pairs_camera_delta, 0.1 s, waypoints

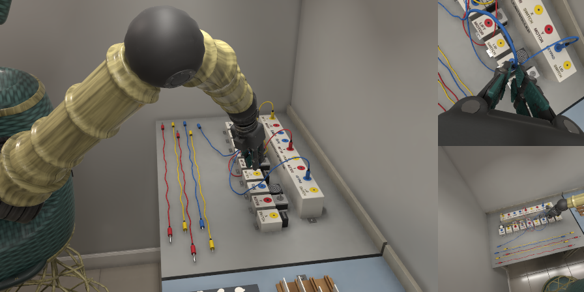R 107 41 1222, 22 66 72, 78 32 -54, 12. Base. Camera 810, 1 -86 -51

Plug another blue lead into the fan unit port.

position x=+16 y=+23 z=+28 rotation rx=+1.0 ry=+3.0 rz=+0.6 grip=-12 | base forward=+1 left=+0 turn_left=+0.0
